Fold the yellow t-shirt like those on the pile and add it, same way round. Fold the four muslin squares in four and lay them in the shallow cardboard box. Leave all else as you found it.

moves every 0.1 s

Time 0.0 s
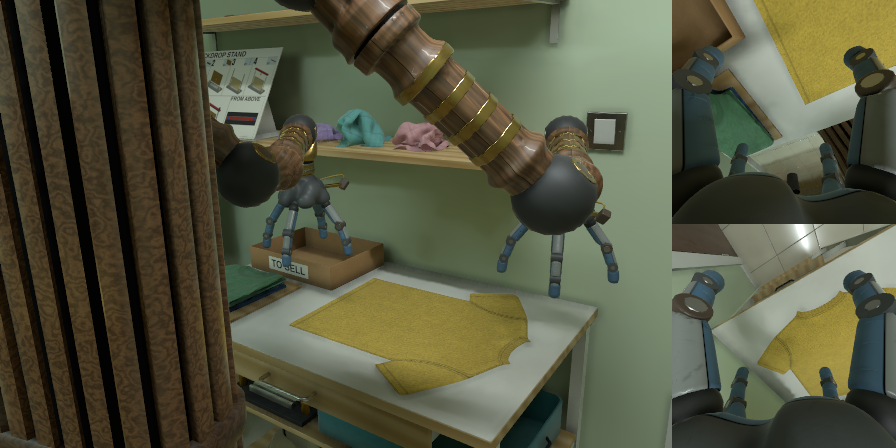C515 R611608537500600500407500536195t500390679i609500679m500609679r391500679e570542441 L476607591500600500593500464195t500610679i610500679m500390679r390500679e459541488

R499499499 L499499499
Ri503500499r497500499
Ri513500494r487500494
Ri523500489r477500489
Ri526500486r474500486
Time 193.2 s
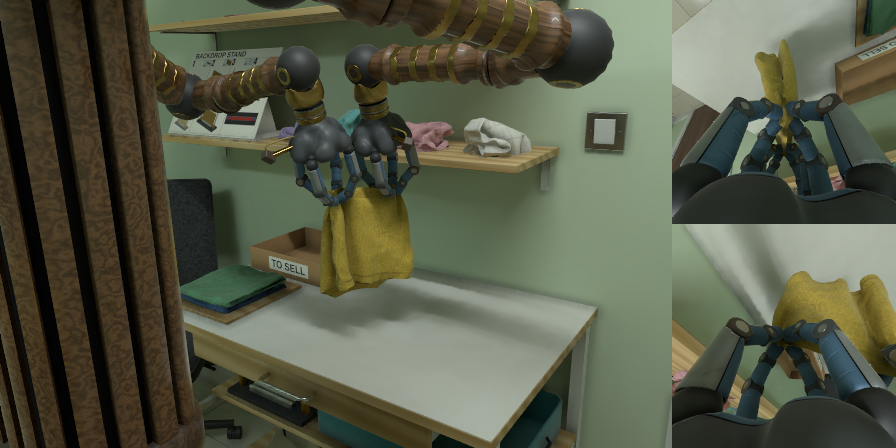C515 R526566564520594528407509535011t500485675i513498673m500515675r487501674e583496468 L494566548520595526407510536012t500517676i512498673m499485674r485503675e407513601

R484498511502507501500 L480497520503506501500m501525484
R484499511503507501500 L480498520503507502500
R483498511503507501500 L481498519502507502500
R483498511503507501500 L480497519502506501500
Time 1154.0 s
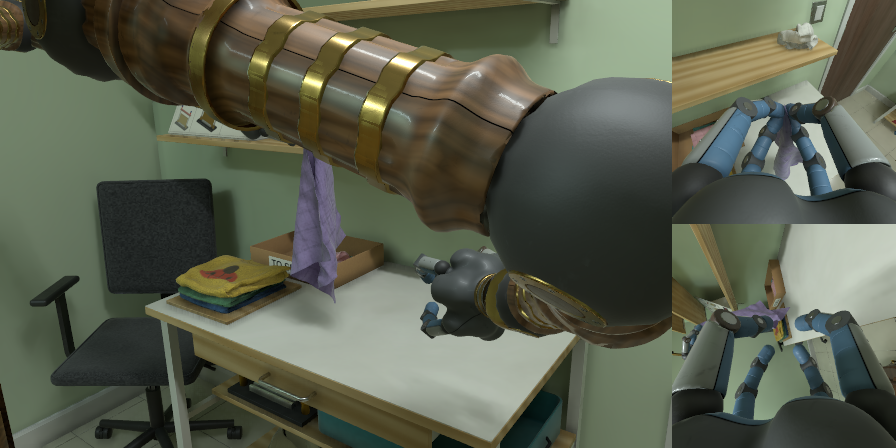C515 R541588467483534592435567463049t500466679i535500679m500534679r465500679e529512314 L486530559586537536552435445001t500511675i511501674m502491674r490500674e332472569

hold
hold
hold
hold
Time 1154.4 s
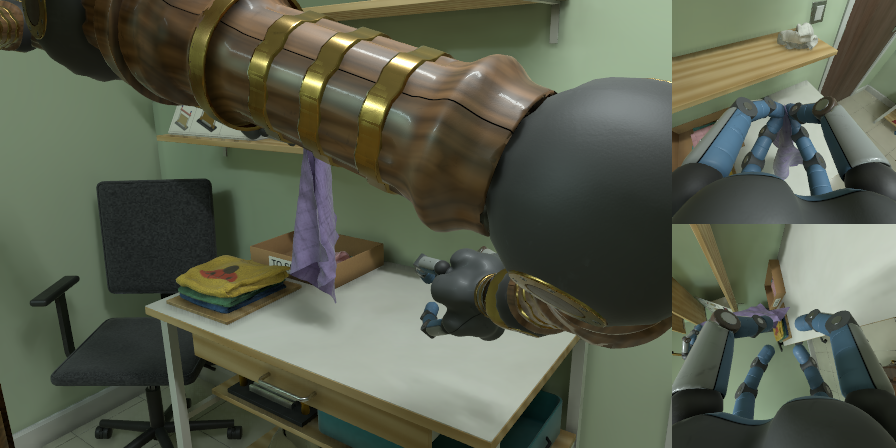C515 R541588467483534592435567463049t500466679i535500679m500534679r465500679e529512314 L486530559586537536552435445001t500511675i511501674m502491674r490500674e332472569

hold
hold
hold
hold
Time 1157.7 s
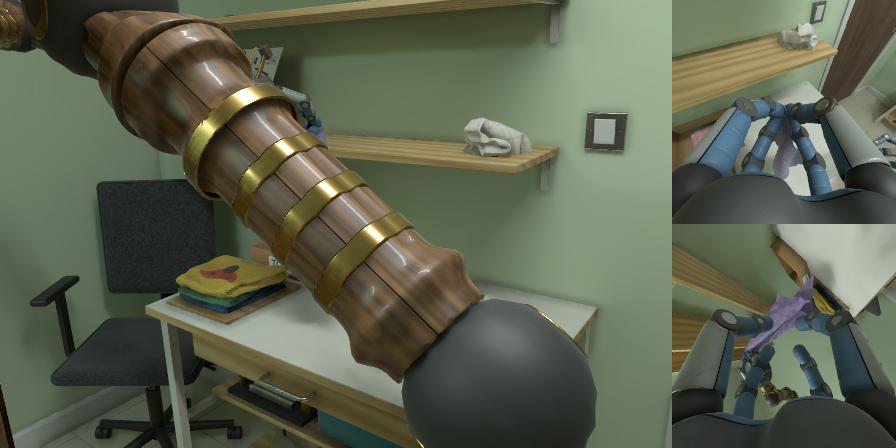C515 R514594492483513598401499483049t500465679i535500679m500534679r465500679e520545327 L486530559586537536552435445001t500511675i511501674m502491674r490500674e332472569

R483504518502501515500
R483504518502500515500
R483504518501500515500
R484504518501500515500
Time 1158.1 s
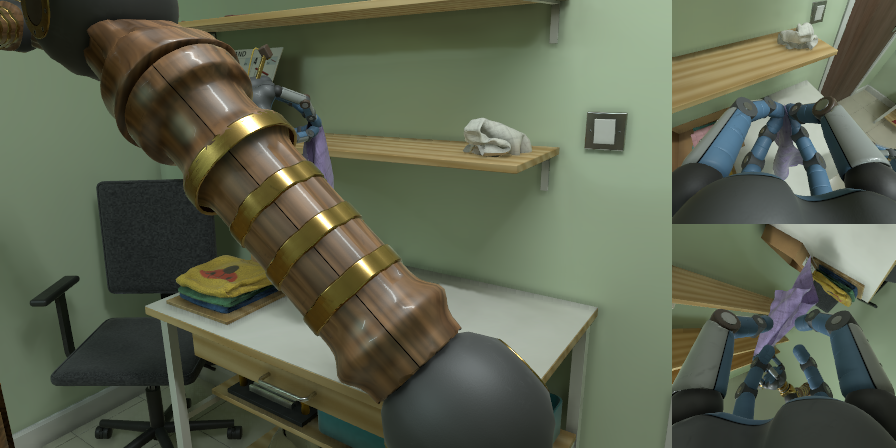C515 R507596500481507598404476483049t500465679i535500679m500534679r465500679e518553334 L486530559586537536552435445001t500511675i511501674m502491674r490500674e332472569

R485505519502501514500 L499499499
R484504520502501514500
R484504520502500515500
R485504519502500515500
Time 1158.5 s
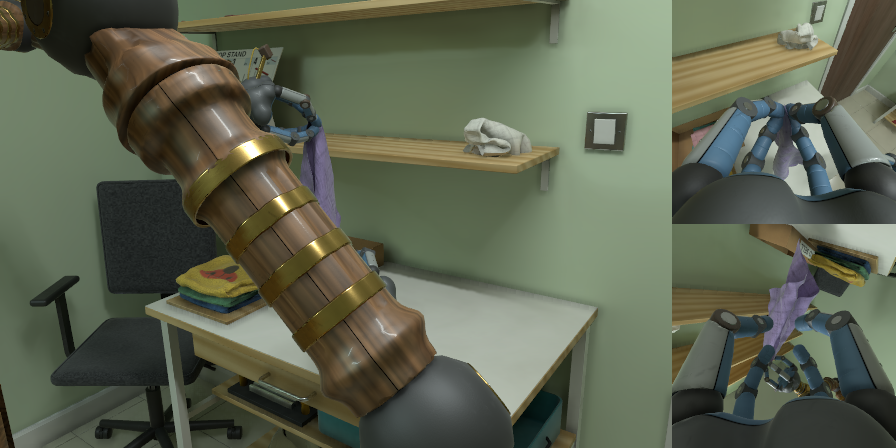C515 R500598509481500598412455483049t500466679i535500679m500534679r465500679e514562342 L486530559586537536552435445001t500511675i511501674m502491674r490500674e332472569

R485505520501501515500e493516522
R485504520501501515500e492516522
R486504518502500514500
R488504515501500512500
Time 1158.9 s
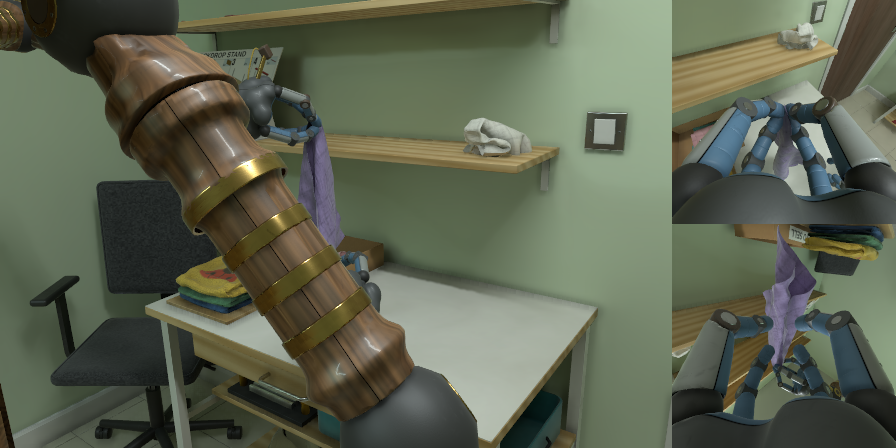C515 R494600518482493598425436482049t500465679i535500679m500534679r465500679e510569351 L485530559586537536552435445001t500511675i511501674m502491674r490500674e332472569

R491502512501501508500
R494501508501501505500
R497500503500500503500
hold
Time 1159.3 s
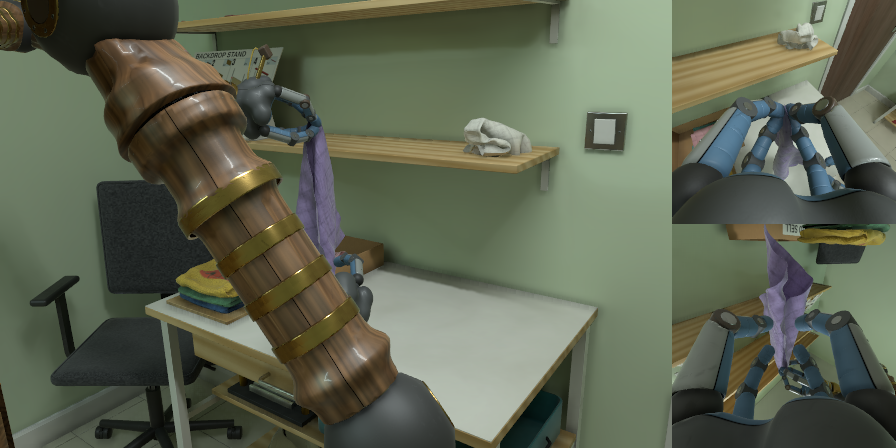C515 R491601522483491598431430482049t500465679i535500679m500534679r465500679e508572355 L485530559586537536552435445001t500511675i511501674m502491674r490500674e332472569

hold
hold
R499499499
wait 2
R500500498
hold
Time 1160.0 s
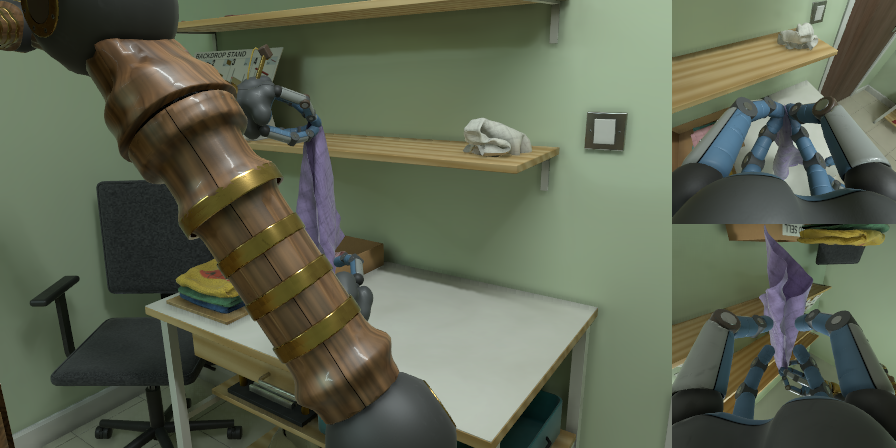C515 R491601522483491598431430482049t500465679i535500679m500534679r465500679e508572354 L485530559586537536552435445001t500511675i511501674m502491674r490500674e332472569

hold
hold
R500497502500499500500t500502499i497500499m500496498r503500499
R501495505499498500500t500505498i492500497m500492497r508500497
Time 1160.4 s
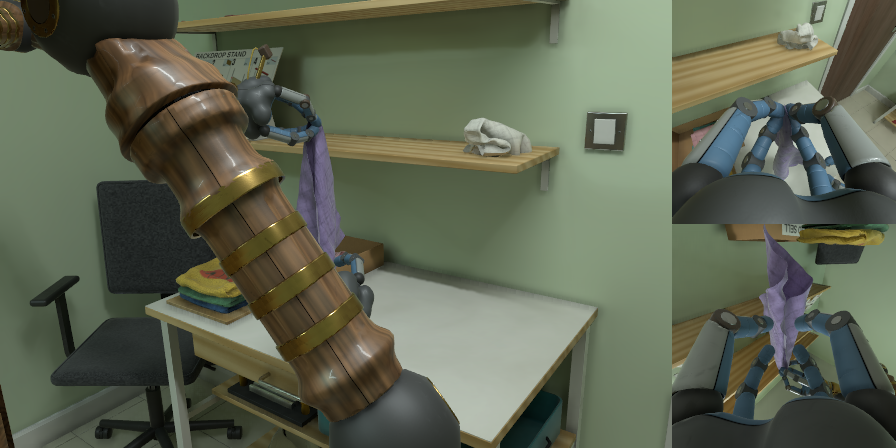C515 R491600523482492598431430482046t500467678i533500679m500532678r467500678e509572355 L485530559586537536552435445001t500511675i511501674m502491674r490500674e332472569

R501493509499496500500t500501499i498500499m500498499r502500499
R501492511499495500500t500504499i494500498m500494498r506500498
R501492512498495499500t500499502i501500502m500501502r498500502
R500493511498495499500t500499500i499500500m500499500r500500501
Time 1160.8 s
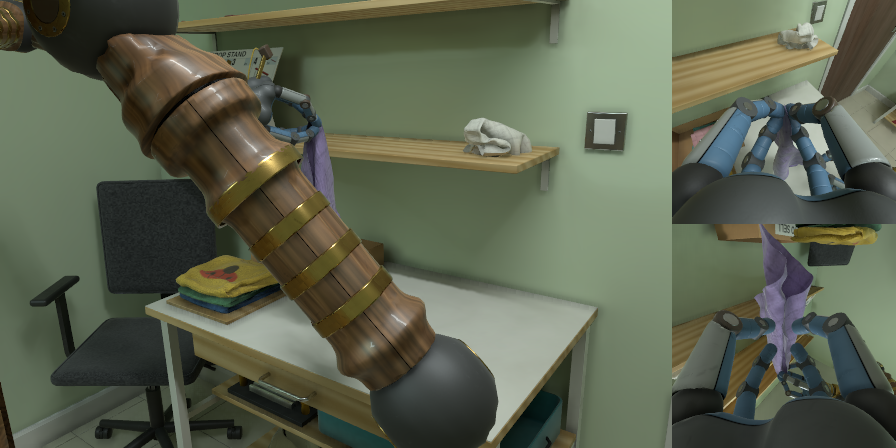C515 R492597528475494597432430478040t500469678i529500678m500529678r470500678e518567361 L486530559586537536552435445001t500511675i511501674m502491674r490500674e332472569

R499494511498495500500t500507497i489500496m500489496r511500496
R499496512498496500500t500501500i501500500m500501500r499500500
R498497512t500505498i493500497m500493497r507500497
R497498512500499500500t500497502i504500503m500505503r496500503
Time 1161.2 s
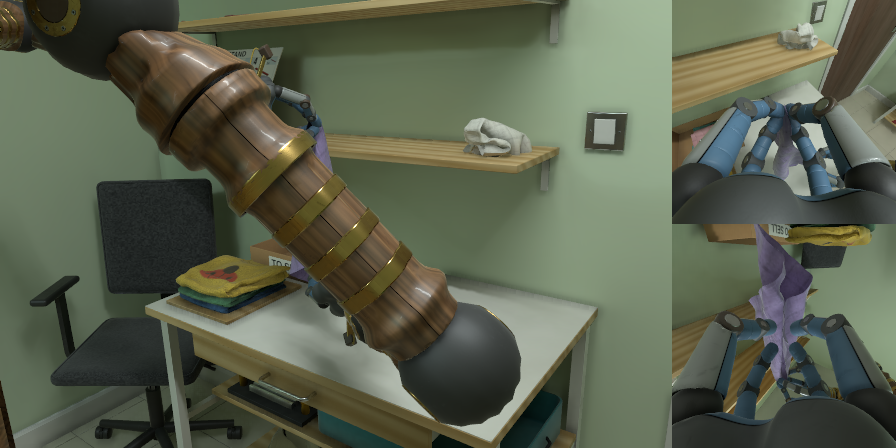C515 R491596534470496595434429476031t500473677i524500676m500523676r475500676e524563368 L486530559586537536552435445001t500511675i511501674m502491674r490500674e332472569

R496499512t500498501i502500501m500502501r498500501
R496499512t500503499i495500498m500495498r505500498
R495498511t500499501i502500501m500502501r498500501
R496499509t500503499i496500498m500496498r505500498
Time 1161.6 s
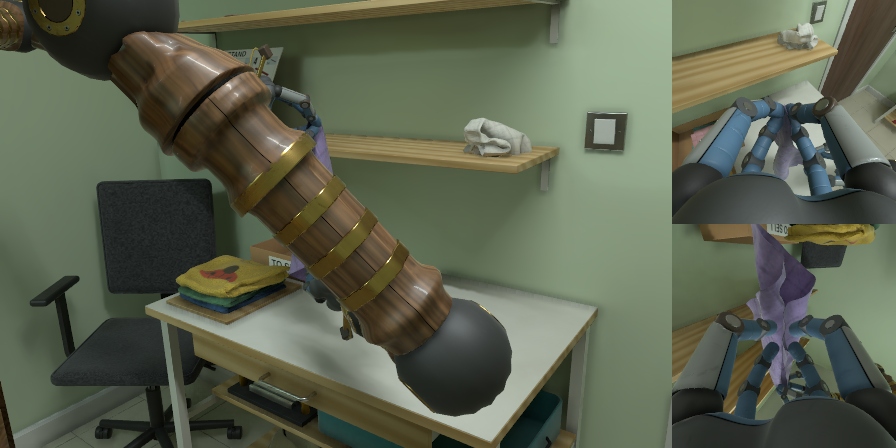C515 R489596539470496595434429476032t500472678i524500677m500524677r475500677e524564374 L485530559586537536552435445001t500511675i511501674m502491674r490500674e332472569

R496499507t500498502i505500503m500505503r496500503
R497499505t500501500i499500500m500499500r501500500
Rt500505498i493500497m500493497r507500497
Rt500500501i503500501m500503501r497500501
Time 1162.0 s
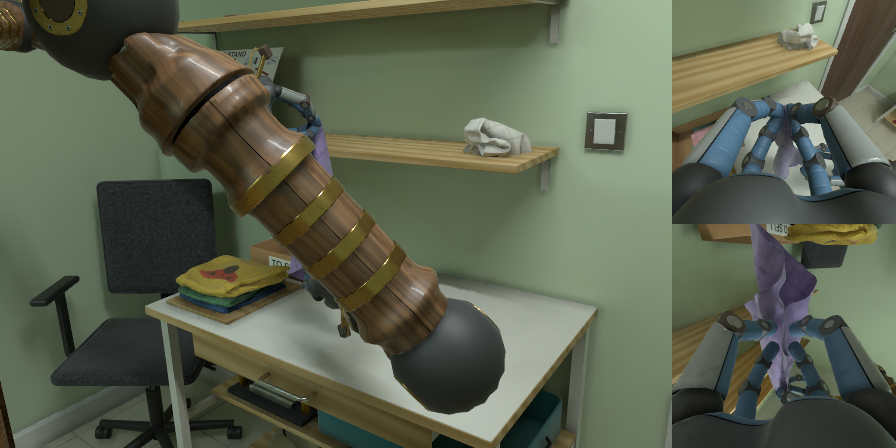C515 R488596541470496595434429476026t500475677i521500676m500521676r479500676e523565376 L485530559586537536552435445001t500511675i511501674m502491674r490500674e332472569

Ri505500502
hold
Rt500502500i500500501m500500501r501500501
R500499499500500499500t500503499i497500499m500497499r503500499
Rt500507497i490500496m500490496r510500496
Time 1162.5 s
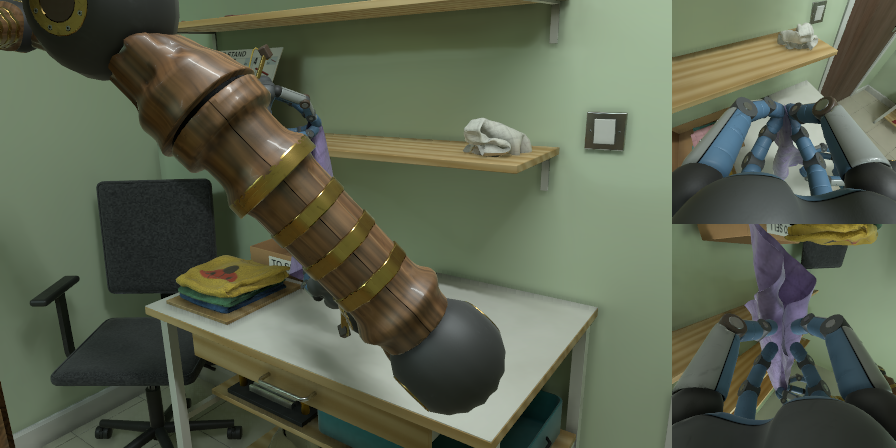C515 R488596541470496595433429476032t500474679i526500678m500526678r474500679e523565376 L485530559586537536552435445001t500511675i511501674m502491674r490500674e332472569

Rt500503500i497500500m500497500r503500500
R499499499t500504499i495500498m500495498r506500498
Rt500510495i486500493m500486493r515500492
Rt500499501i502500501m500502501r499500501
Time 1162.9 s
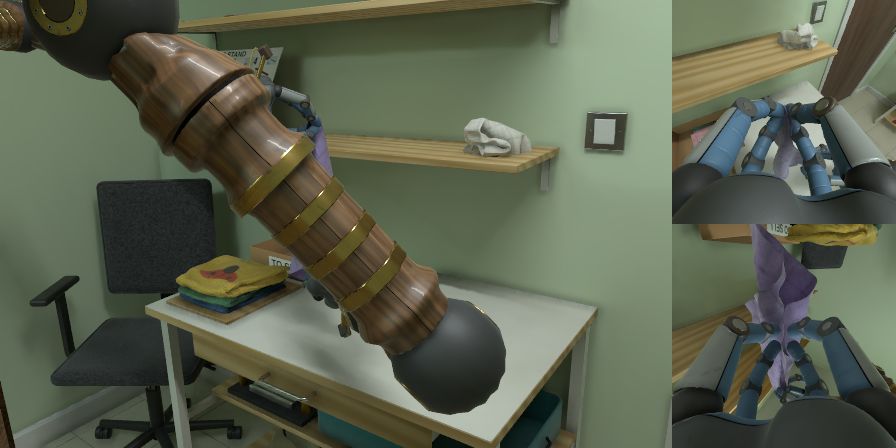C515 R488596541470496595433430476016t500481676i517500675m500517675r484500675e523565376 L485530559586537536552435445001t500511675i511501674m502491674r490500674e332472569

Rt500502499i496500499m500496499r504500499
Rt500495503i508500505m500508505r492500505
Rt500499500i502500501m500502501r498500501
Rt500507497i491500495m500491495r509500495
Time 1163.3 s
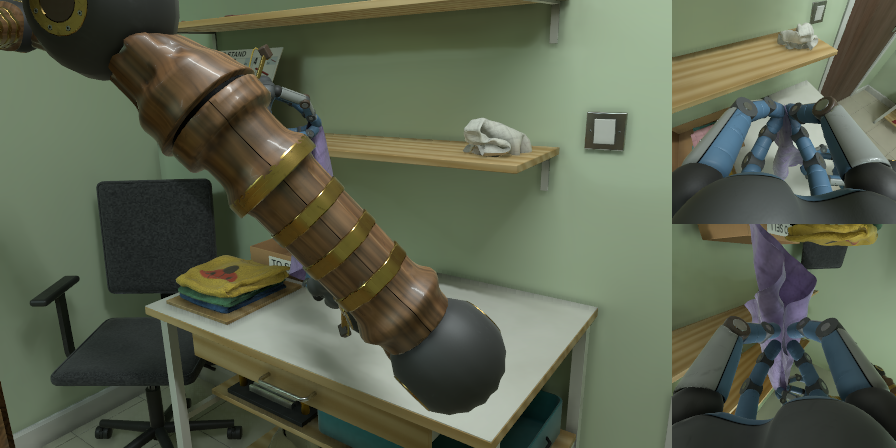C515 R488596541470496595433430476019t500480677i519500677m500519677r482500677e523565376 L485530559586537536552435445001t500511675i511501674m502491674r490500674e332472569

Rt500499501i502500501m500502501r497500501
Rt500503499i494500498m500494498r506500498
Rt500508496i487500493m500487493r513500493
Rt500497501i504500502m500504502r496500502
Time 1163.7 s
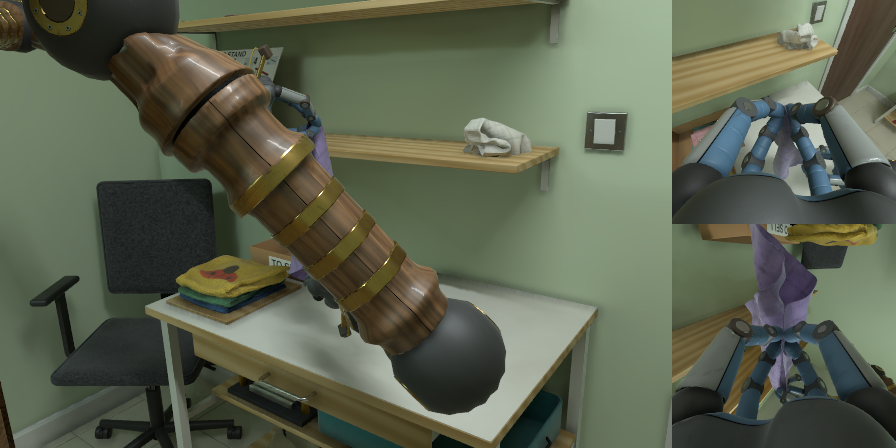C515 R488596541470496595433430476006t500486675i512500674m501512674r489498674e523565376 L485530559586537536552435445001t500511675i511501674m502491674r490500674e332472569

Rt500501500i498500499m499498499r502501499
Rt500507497i489500494m499489494r511502494
Rt500517490i477500485m499477485r523501485
Rt500516490i477500484m499477484r523501484
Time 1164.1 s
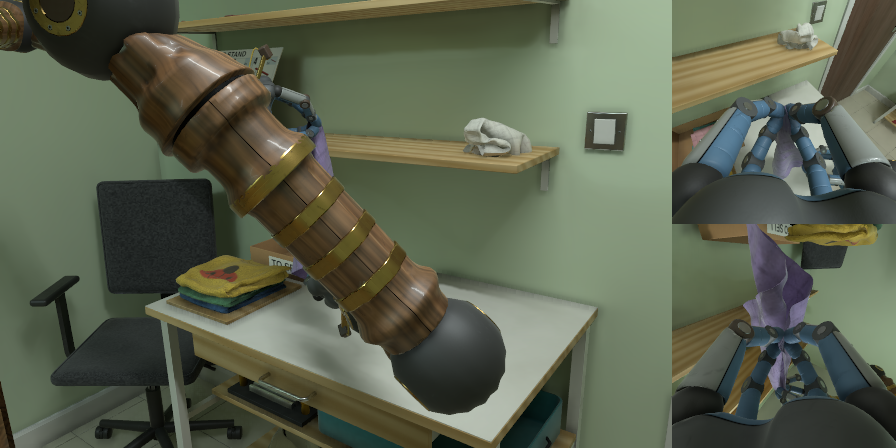C515 R488596541470496595433430476004t500488674i511501673m502511674r489498674e523565376 L485530559586537536552435445001t500511675i511501674m502491674r490500674e332472569

R499499500t500514492i480499487m498479486r521502486
Rt500513491i479499486r521502485
Rt500514491i478499485m498477485r522502485
Rt500515490m498477484r523502484
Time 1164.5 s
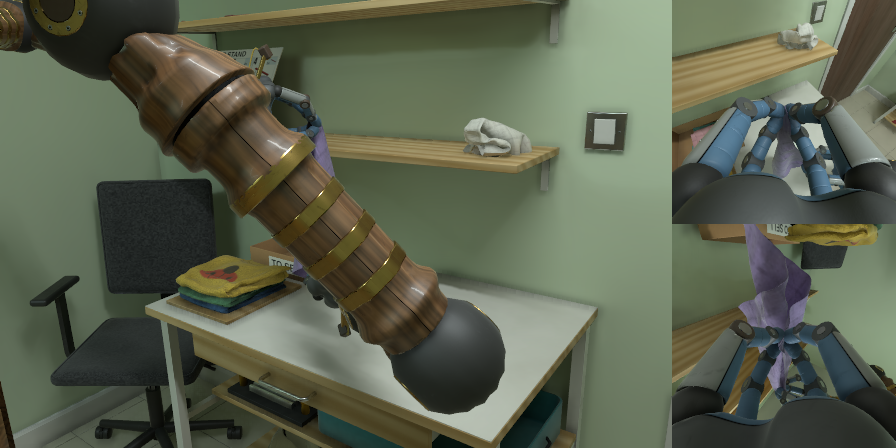C515 R488596541470496595433430476003t500488675i511501674m502511674r490498674e523565376 L485530559586537536552435445001t500511675i511501674m502491674r490500674e332472569

Ri477499484
hold
hold
hold
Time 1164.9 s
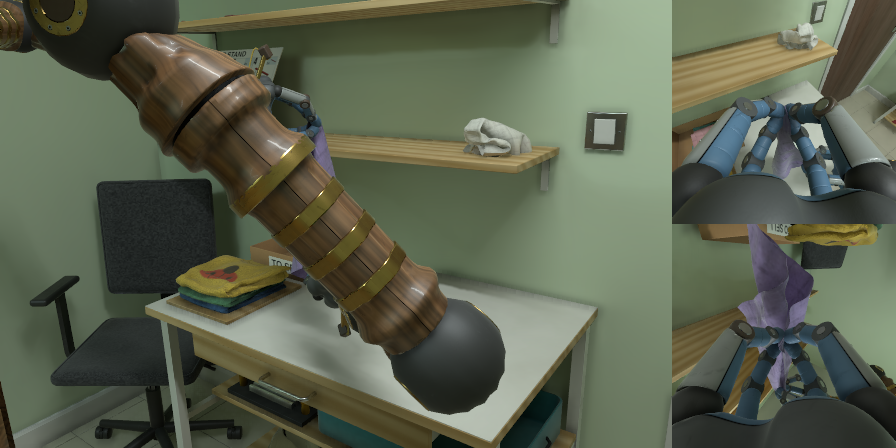C515 R488596541470496595433430476003t500488675i511501674m502511674r490498674e523565376 L485530559586537536552435445001t500511675i511501674m502491674r490500674e332472569

hold
hold
hold
hold
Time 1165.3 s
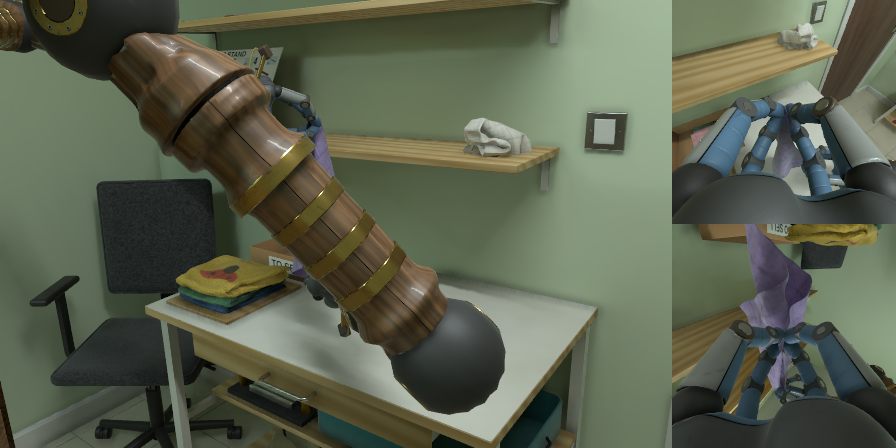C515 R488596541470496595433430476003t500488675i511501674m502511674r490498674e523565376 L485530559586537536552435445001t500511675i511501674m502491674r490500674e332472569

hold
L499499499499500500500
R500498498499499499500 L498500500497499500500
R501498497499497499500 L497500500494497500500
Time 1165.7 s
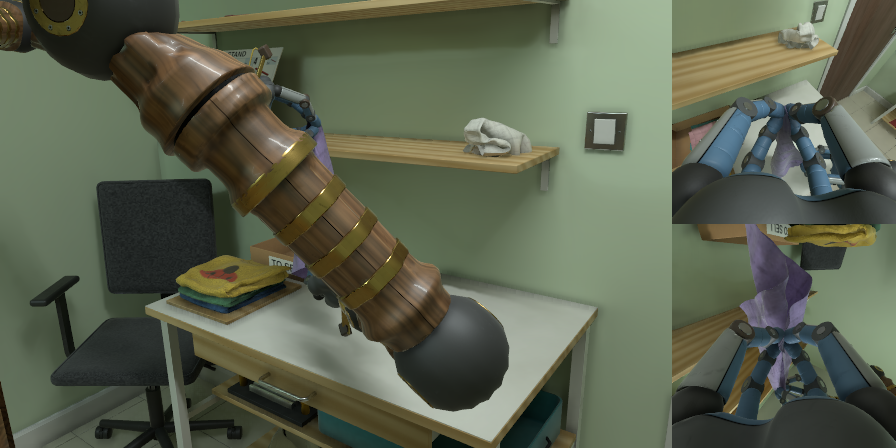C515 R488595541469497595433430476003t500488675i511501674m502511674r490498674e524565376 L485530560585539536552433448001t500511675i511501674m502491674r490500674e332472569

R502497496498495498500 L496501501489496500500
R503496496497494497500 L495502502486495500500
R503495496498494497500m498477483 L494501503486494500500
R503495496498493497500 L493502502486494500500
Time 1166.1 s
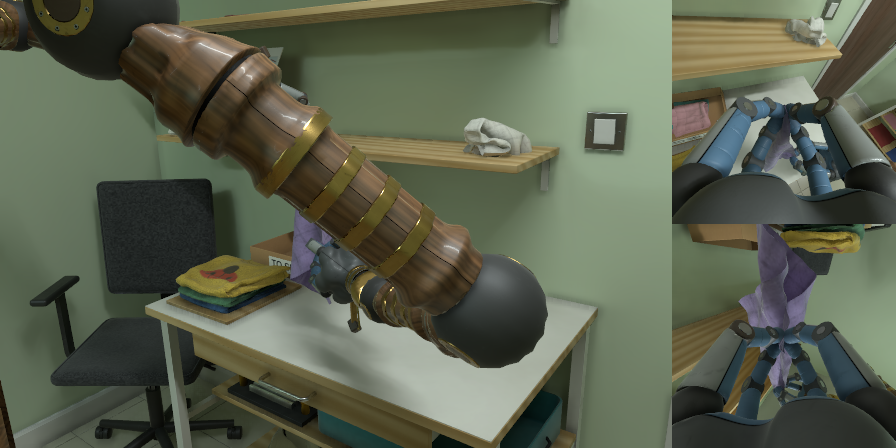C515 R489594540461502592432432472003t500488675i511501674m502511674r490498674e534555379 L483531561583545534555424467001t500511675i511501674m502491674r490501674e330472568

R504495495497493497500 L493502501485494500500
R505495495497494497500 L494502501485494500500e497501499
R504495496498493497500 L494502501485494500500e497501499
R504495496498493497500 L494502501485494500500e497499499
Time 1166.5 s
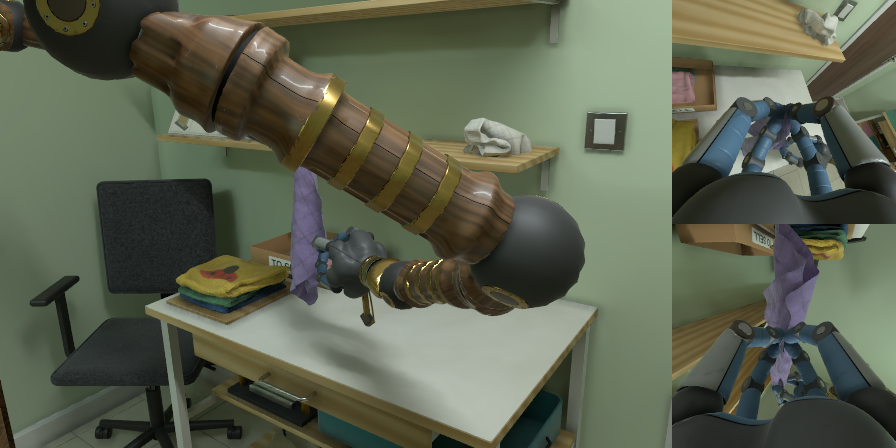C515 R491593538452508587432434468003t500488675i511501673m502511674r490498674e543542384 L480533562580552530557418491001t500511675i511501674m502491674r490501674e327472568

R504494496498493497500 L494502501486495500500e496498499
R504494495497493497500 L494503501486495500500e496499499
R504494495497493497500 L494503501485494501500e498498499
R505495495497494497500 L495503500485494501500e497498500
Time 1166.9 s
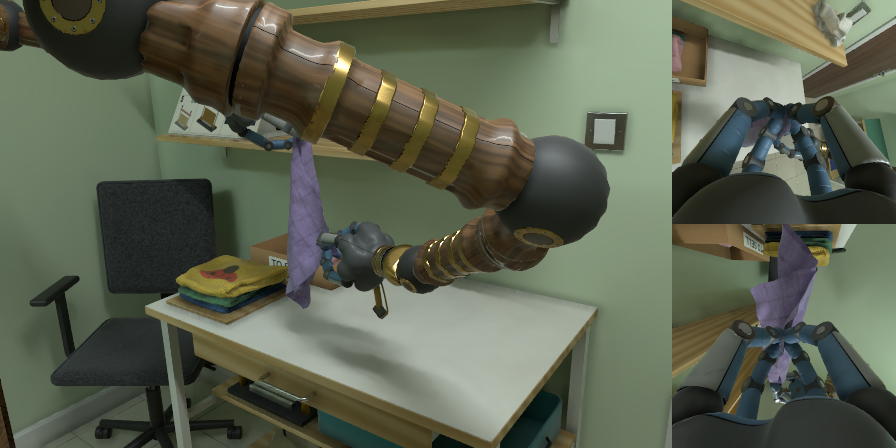C515 R493591536444513582433435464003t500488675i511500673m502511674r490498674e550529390 L478535562577559524557419515001t500511675i511501674m501491674r490502674e324471567

R506494496498494498500 L495502500485494500500e499498499
R506494496498493497500 L495502500485494500500e499498499
R505494495497493497500 L496503500485494500500e497499500
R505493495497494497500 L496503500486494500500e498500500
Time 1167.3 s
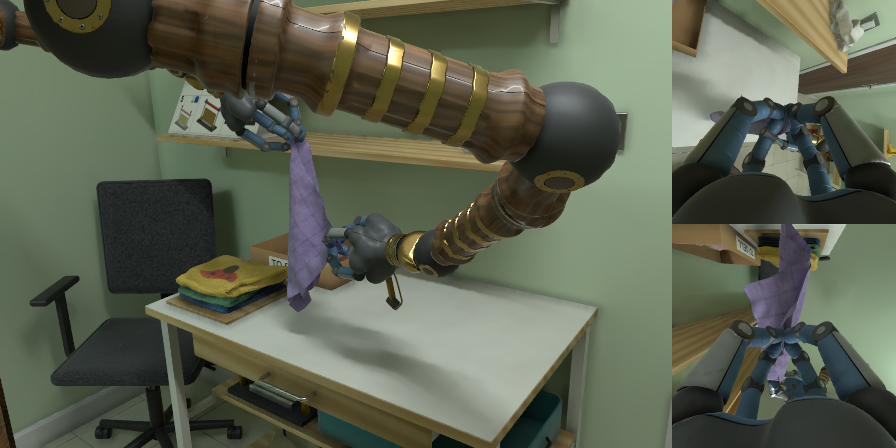C515 R496588534437519575434436460003t500488675i511500673m502511674r490498674e555516396 L476536563576563517554425539001t500511675i510500674m501490674r490502674e322471567

R505494495498494496500 L496504499486493500500e500502500
R506494495497494495500 L496504498487492501500
R506492495497495495500 L496504498488491502500
R506492496497496494500 L496504497488490502500
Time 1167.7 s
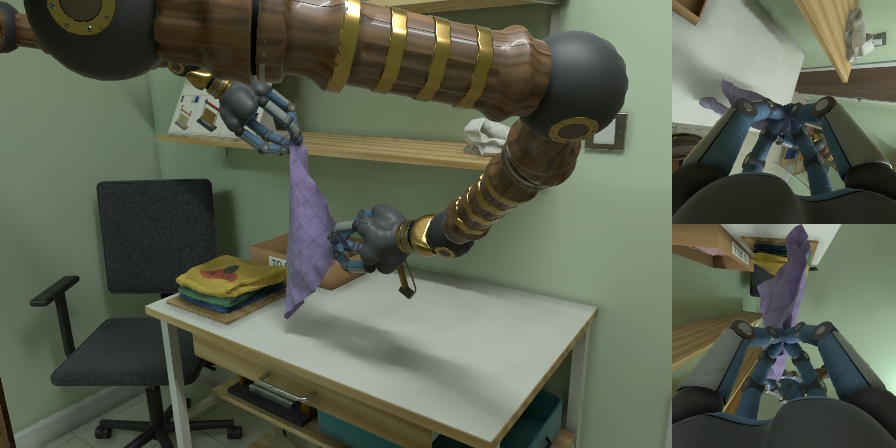C515 R499586532433527569432440458003t500488675i511500673m502511674r490498674e557505401 L475539562573567514548436560001t500511675i510500674m500490674r490502674e322472566

R507493496497496493500 L496504497489489502500
R507492495497496493500 L496504497489489502500
R508492495497496494500 L496504497489489502500
R509492496497496494500 L496504497489489503500
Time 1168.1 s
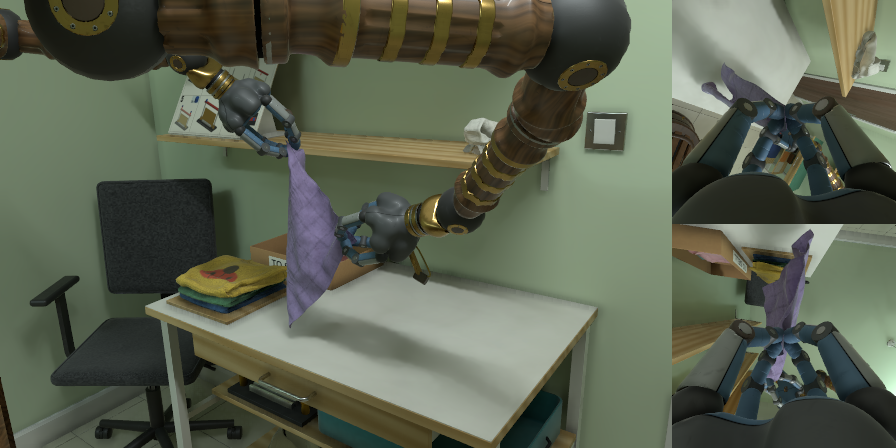C515 R502583530432536564429445456003t500488675i511500673m502511674r490498674e559492404 L473541561568572514538449577001t500511675i510500674m500490674r490502674e322476567

R509492497497496493500 L497504497488489503500
R509492497496496493500 L497504497488489502500
R510492497496496493500 L496505497489489502500
R510491497497496493500e495470519 L496505497489490502500
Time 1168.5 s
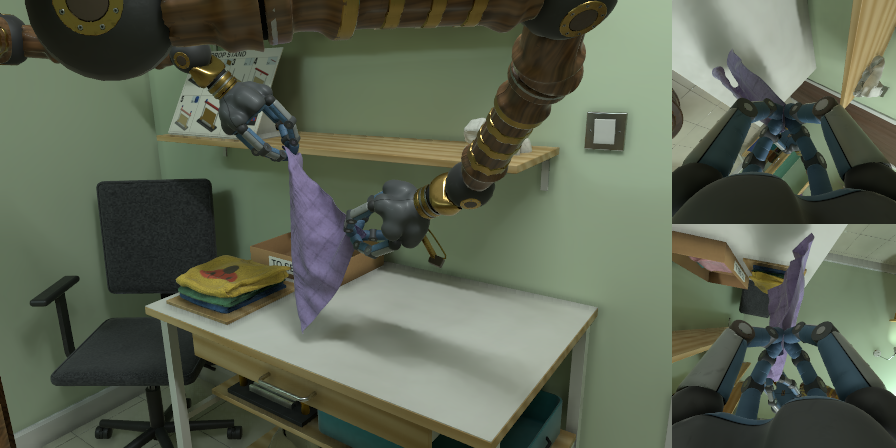C515 R507580529433547558426450455003t500488675i511500673m502511674r490498674e558479409 L472544560564576512525465590002t500511675i510500674m500490674r490502674e324479567

R511491496497495493500e494471519 L496505497489489502500
R511490497497495493500e494475516 L496505496489489502500
R511491497497496494500e495480511 L496505496489489502500
R511491497497496494500e496485507 L496505496488489503500
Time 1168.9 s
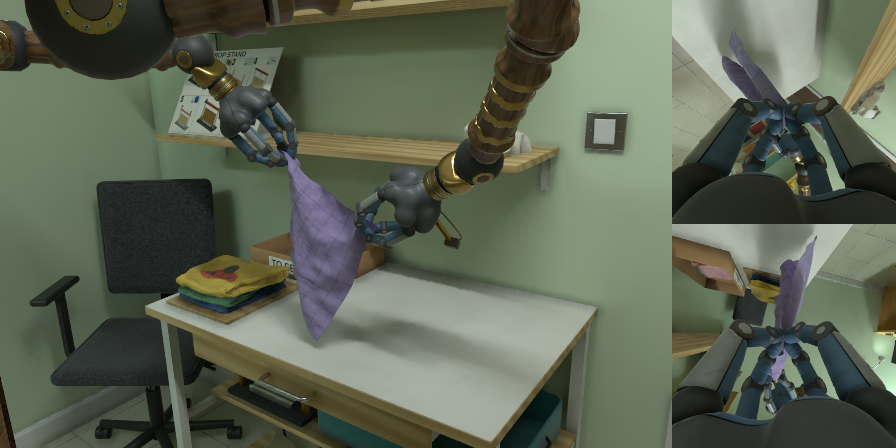C515 R512577528435556551424456452003t500488675i511500673m502511674r490498674e556467414 L470547559560580509509483598002t500512675i510500674m499490674r490502674e325482568

R512490497496496493500e497488505 L496505496488490503500
R512490497496496493500e497489505 L496505495489490502500
R511492497497497494500 L496505496490490502500
R509493498498497495500 L497504497491491502500
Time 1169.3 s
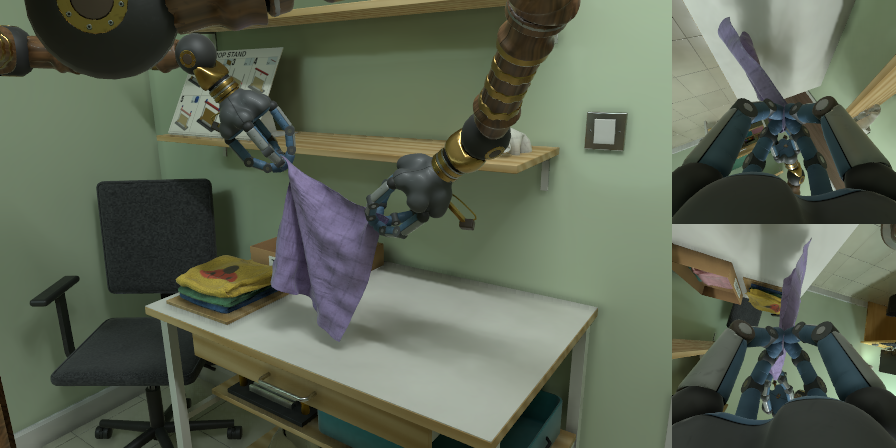C515 R518574527438564545423461450003t500488675i511500673m502511674r490498674e554460415 L469549557557582504494500600002t500512675i509500674m499490674r490503674e325485568

R507494498498497496500e498497505 L498503497493494501500
R505495498499498497500 L498502497496496501500
hold
hold
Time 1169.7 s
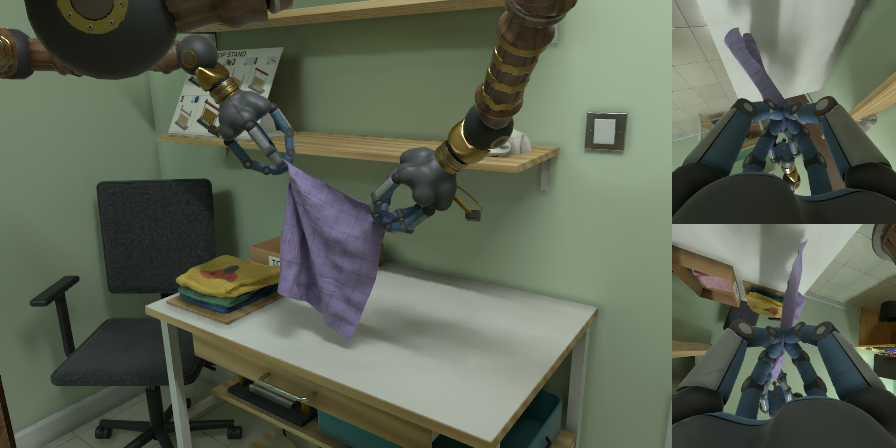C515 R520572526440567543423463449003t500488675i511500674m502511674r490498674e554458415 L468550557556583502489505599002t500512675i509500674m499490674r490503674e325486568

hold
hold
hold
hold
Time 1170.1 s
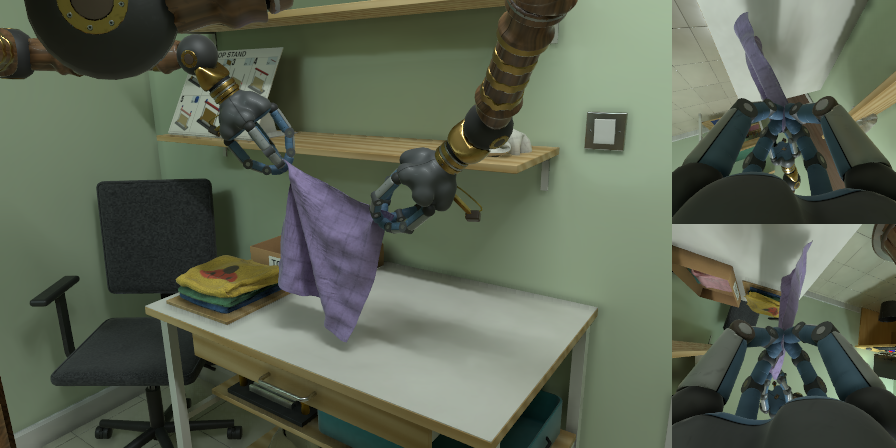C515 R520572526440567543423463449003t500488675i511500674m502511674r490498674e554458415 L468550557555583502489505599002t500512675i509500674m499490674r490503674e325486568

hold
L500500498
hold
hold
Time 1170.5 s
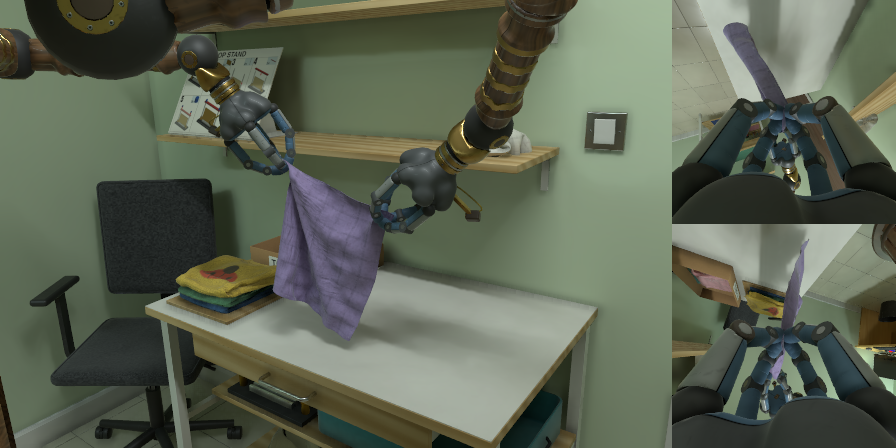C515 R520572526440567543423463449003t500488675i511500674m502511674r490498674e554458415 L468550557556583502489505599002t500512675i509500674m499490674r490503674e326487568

hold
hold
hold
hold
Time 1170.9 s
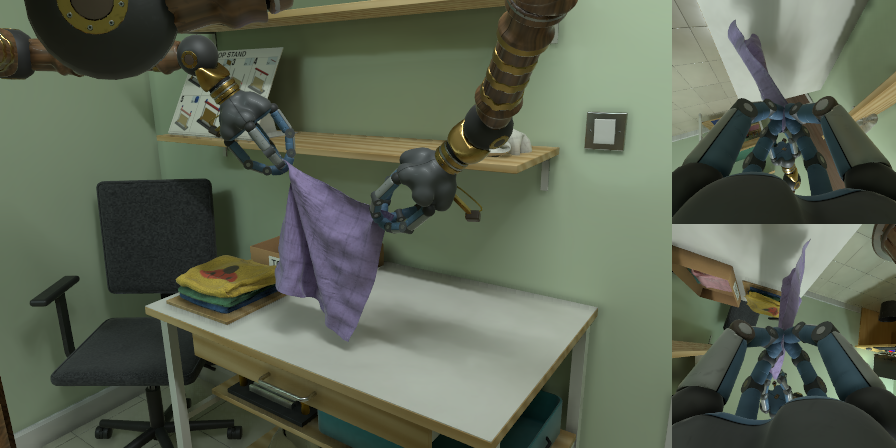C515 R520572526440567543423463449003t500488675i511500674m502511674r490498674e554458415 L468550557556583502489505599002t500512675i509500674m499490674r490503674e326487568

hold
hold
hold
hold
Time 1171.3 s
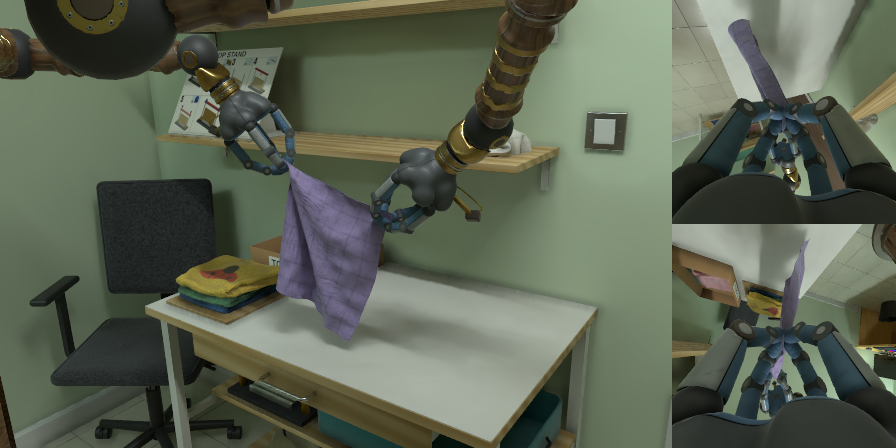C515 R520572526440567543423463449003t500488675i511500674m502511674r490498674e554458415 L468550557556583502489505599002t500512675i509500674m499490674r490503674e326487568

hold
hold
hold
hold
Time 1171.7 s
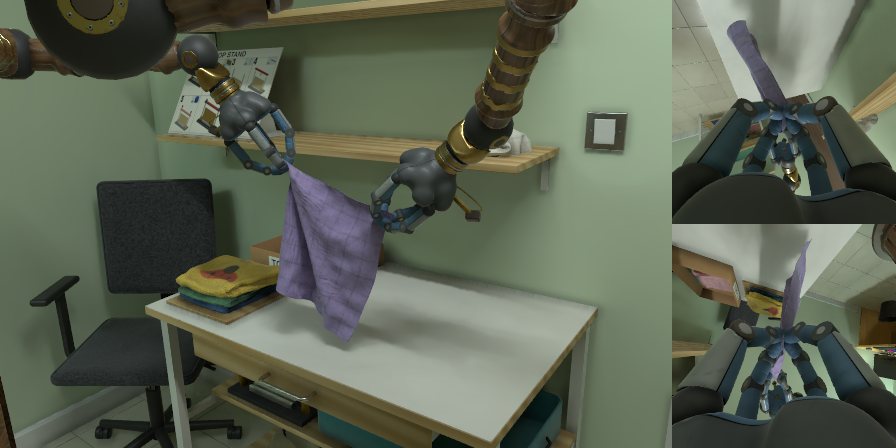C515 R520572526440567543423463449003t500488675i511500674m502511674r490498674e554458415 L468550557556583502489505599002t500512675i509500674m499490674r490503674e326487568

hold
hold
hold
hold
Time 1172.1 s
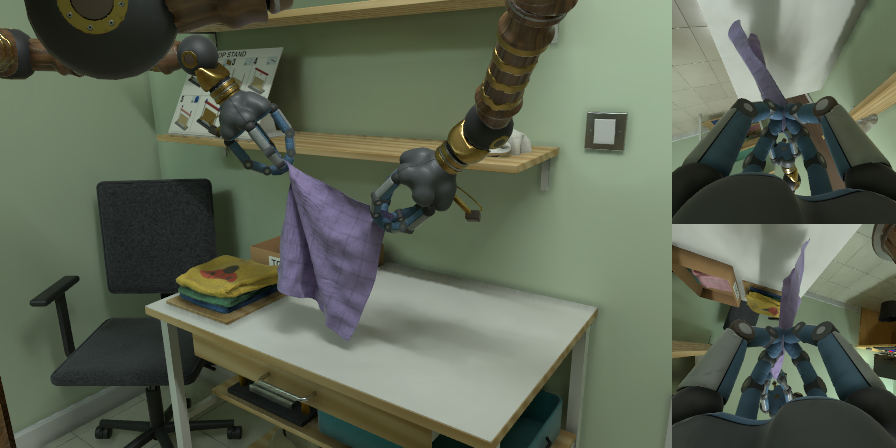C515 R520572526440567543423463449003t500488675i511500674m502511674r490498674e554458415 L468550557556583502489505599002t500512675i509500674m499490674r490503674e326487568

hold
hold
hold
hold
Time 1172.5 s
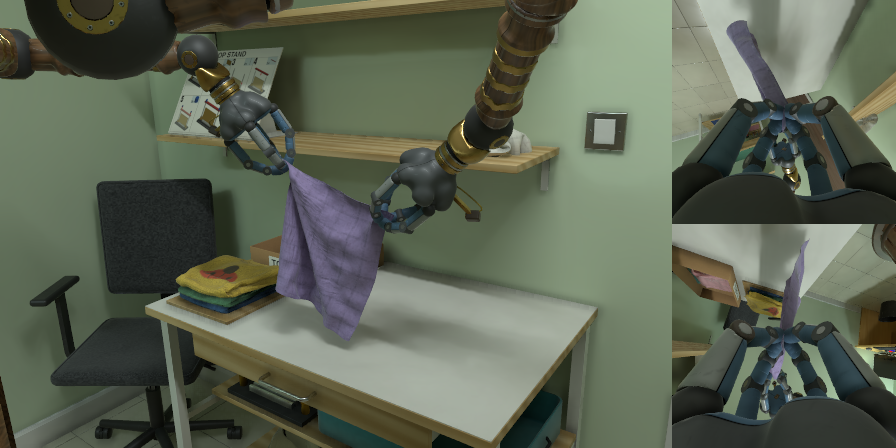C515 R520572526440567543423463449003t500488675i511500674m502511674r490498674e554458415 L468550557556583502489505599002t500512675i509500674m499490674r490503674e326487568

hold
hold
hold
hold
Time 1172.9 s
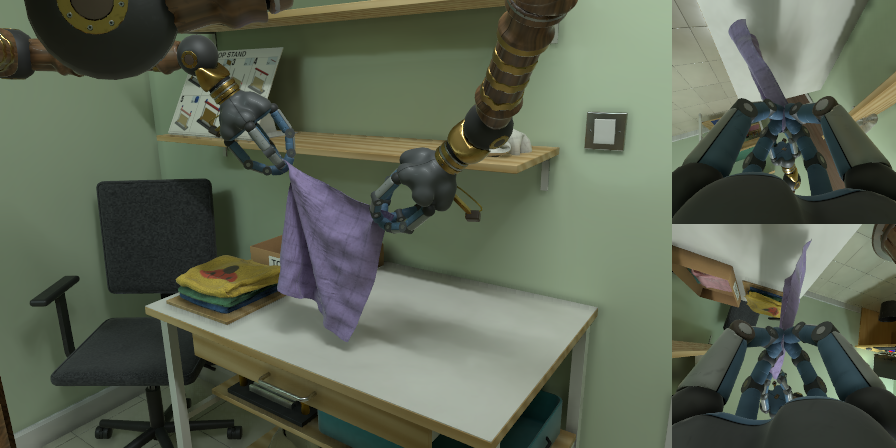C515 R520572526440567543423463449003t500488675i511500674m502511674r490498674e554458415 L468550557556583502489505599002t500512675i509500674m499490674r490503674e326487568

hold
hold
hold
hold
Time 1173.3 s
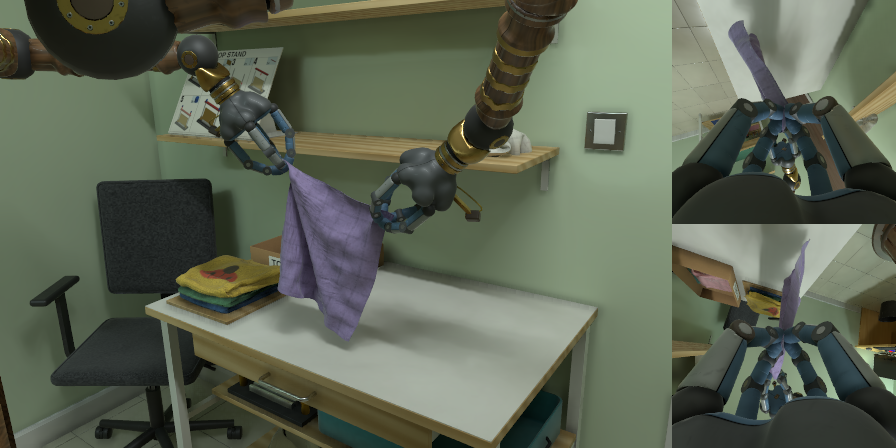C515 R520572526440567543423463449003t500488675i511500674m502511674r490498674e554458415 L468550557556583502489505599002t500512675i509500674m499490674r490503674e326487568

hold
hold
hold
hold
hold
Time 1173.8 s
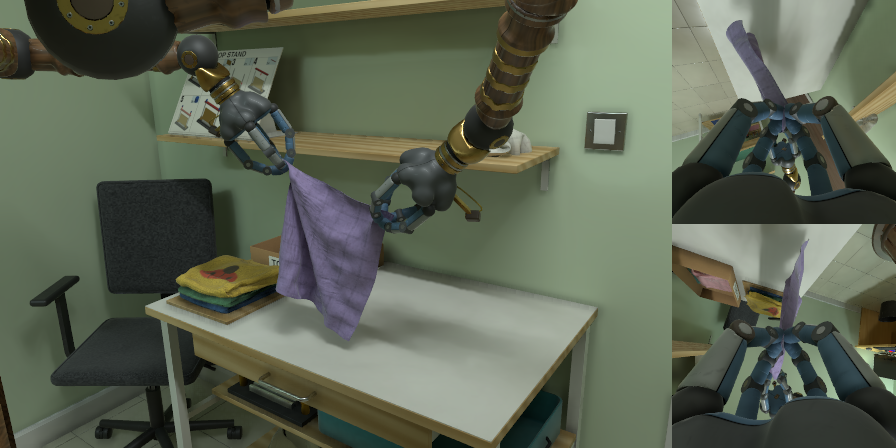C515 R520572526440567543423463449003t500488675i511500674m502511674r490498674e554458415 L468550557556583502489505599002t500512675i509500674m499490674r490503674e326487568

hold
hold
hold
hold
